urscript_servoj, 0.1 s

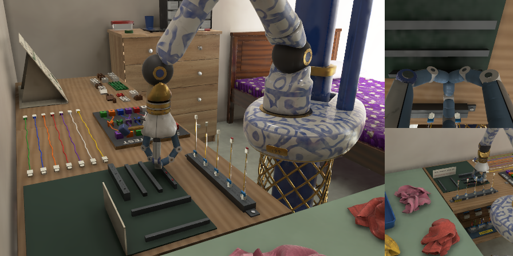R joints 14 37 -17 113 19 33 108, 437 -201 17, 0 0 -100, -88 -47 0, 0, tips 0 -8 133, 7 4 133, -7 4 133. Torso joints 479. Camera 1073 298 430, -79 -50 -36, -54 84 1
servoj([0.2460, 0.6517, -0.2996, 1.9650, 0.3327, 0.5722, 1.8788])
rq_move(255)
set_thumb([0.000, -0.008, 0.133])
set_index([0.007, 0.004, 0.133])
set_middle([-0.007, 0.004, 0.133])
set_torso([0.479])

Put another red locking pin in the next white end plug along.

servoj([0.2385, 0.6350, -0.3089, 1.9644, 0.3257, 0.5900, 1.8847])
rq_move(254)
set_thumb([0.000, -0.006, 0.131])
set_index([0.003, 0.001, 0.130])
set_middle([-0.003, 0.002, 0.130])
